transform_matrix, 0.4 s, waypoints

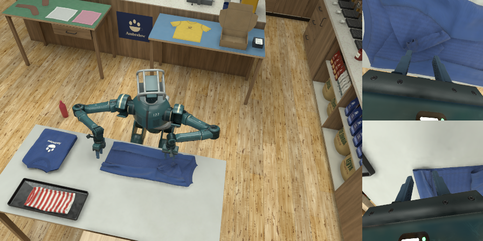R 424 -281 901, 26 1 -96, -96 0 -26, 44. L 344 218 915, 8 0 -100, 1 -100 0, 48. Base. Camera 1464 386 2618, -66 -7 -75, -18 98 7
right matrix: -0.001 -0.965 0.263 0.424 -1.000 0.002 0.006 -0.281 -0.007 -0.263 -0.965 0.901; gripper: 0.044
left matrix: 0.997 0.012 0.080 0.344 0.012 -1.000 0.000 0.218 0.080 0.001 -0.997 0.915; gripper: 0.048
base: 0.000 0.000 0.000

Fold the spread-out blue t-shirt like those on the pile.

right matrix: -0.001 -0.965 0.263 0.424 -1.000 0.003 0.007 -0.281 -0.008 -0.263 -0.965 0.901
left matrix: 0.997 0.012 0.081 0.344 0.012 -1.000 0.001 0.218 0.081 0.000 -0.997 0.915
base: -0.023 -0.050 0.002
